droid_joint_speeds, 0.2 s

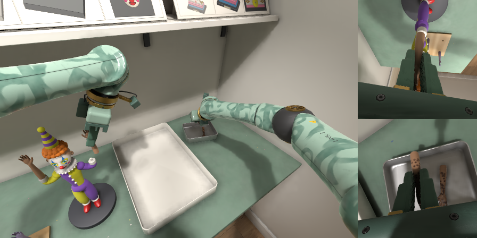R joints 82 39 -94 57 70 -47 -118, 719 -380 94, 61 -13 -78, -23 -97 -2, 9. L joints 111 1 -100 66 148 -143 -155, 536 67 294, 1 46 -89, -100 5 1, 10. Torso joints 300. Base. Camera 161 -34 599, 73 -31 -61, -39 -92 0

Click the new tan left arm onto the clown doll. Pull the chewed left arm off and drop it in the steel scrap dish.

[-0.08, -0.09, -0.15, -0.16, -0.07, 0.21, 0.07, 1.00, -0.01, 0.13, 0.00, 0.17, -0.03, 0.02, 0.02, 1.00, 0.003, 0.000, 0.000, 0.00]
